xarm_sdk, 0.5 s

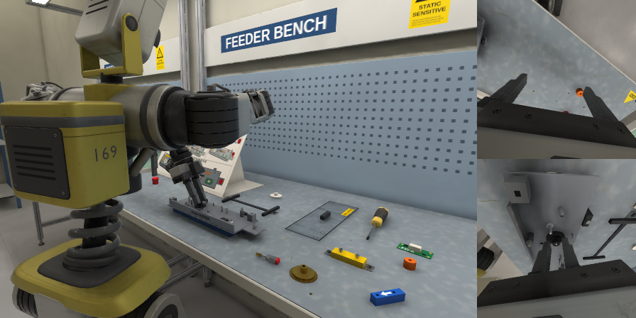R 319 -30 52, -3 -44 -90, 100 -9 0, 23. L 378 251 102, 0 0 -100, 0 100 0, 110. Base. Camera -381 -443 343, 91 36 -20, 37 -93 0
right.set_servo_cartesian([318.7, -30.3, 51.6, 179.7, 26.0, 84.8])
right.set_gripper_position(176)
left.set_servo_cartesian([378.3, 250.7, 101.8, 180.0, 0.0, -180.0])
left.set_gripper_position(850)
base.move(0.0, 0.0, 0.0)

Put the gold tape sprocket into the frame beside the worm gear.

right.set_servo_cartesian([318.8, -29.8, 74.9, 179.7, 23.5, 84.8])
left.set_servo_cartesian([378.1, 250.9, 102.2, 180.0, 0.0, -180.0])
base.move(-0.2, 0.0, 0.0)
